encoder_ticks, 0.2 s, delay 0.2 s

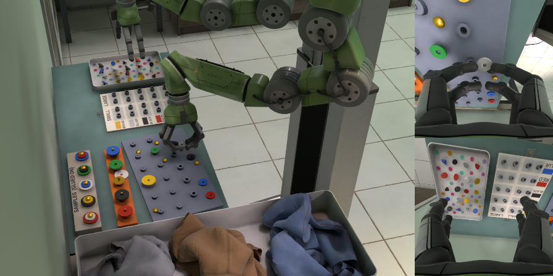R joints 35 -28 95 48 116 152 -9, 394 -419 164, 0 0 -100, 0 100 0, 126, tips 18 -74 147, 18 74 147, -18 74 147, -18 -74 147. L joints -44 -28 82 42 36 -130 82, 368 -10 37, 3 24 -97, -99 13 0, 19, tips 18 18 131, 18 -17 131, -18 -11 129, -18 10 129. Torso joints 719. Base. Camera 803 1208 1174, -30 -70 -65, -92 38 0
2447,1732,3123,2590,3373,3779,1949,126,18,-74,147,18,74,147,-18,74,147,-18,-74,147,1551,1729,2976,2530,2455,564,2978,19,18,18,131,18,-17,131,-18,-11,129,-18,10,129,719,0,0,2048

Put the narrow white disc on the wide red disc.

2447,1728,3143,2573,3378,3773,1954,126,18,-74,147,18,74,147,-18,74,147,-18,-74,147,1707,1812,2929,2535,2443,550,2822,5,18,15,129,18,-10,128,-18,-10,128,-18,9,128,716,0,0,2048
